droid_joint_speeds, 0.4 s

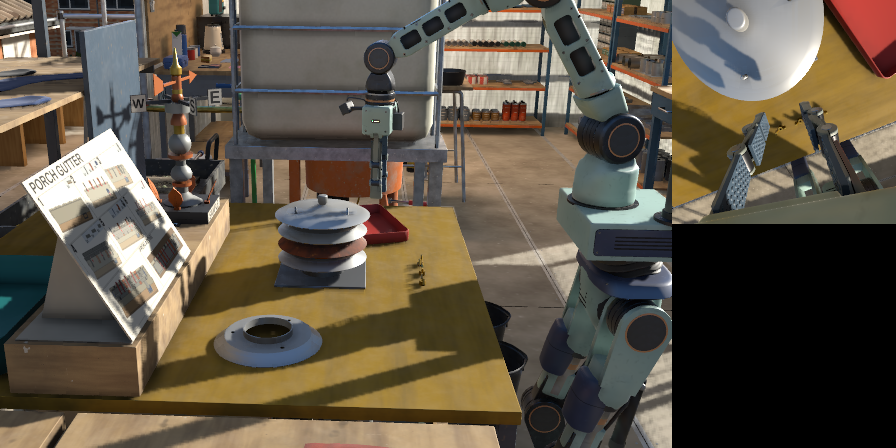R joints -14 25 -20 98 10 59 2, 519 -11 1089, -1 0 -100, -20 -98 0, 46. Torso joints 437. Base. Camera 556 1664 1548, 3 -95 -31, -100 -4 1

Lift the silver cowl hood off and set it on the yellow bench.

[0.16, 0.54, 0.04, -1.00, 0.11, 0.46, 0.15, 0.67, 0.000, 0.000, 0.000, 0.000]
